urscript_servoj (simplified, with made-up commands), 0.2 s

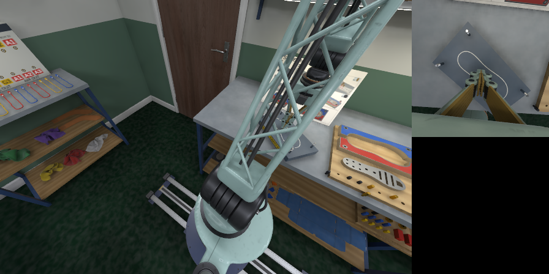R joints 97 20 132 0 29 -4, -39 -521 67, 0 0 -100, -100 6 0, 0. Torso joints 21. Base. Camera 23 148 595, 36 -52 -77, -83 -56 0
servoj([1.7016, 0.3448, 2.2953, 0.0003, 0.5044, -0.0709])
rq_move(255)
set_torso([0.021])
set_base([0.000, 0.000, 0.0000])

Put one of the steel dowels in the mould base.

servoj([1.7049, 0.3313, 2.2885, 0.0015, 0.5254, -0.0750])
set_base([0.000, 0.000, 0.0001])
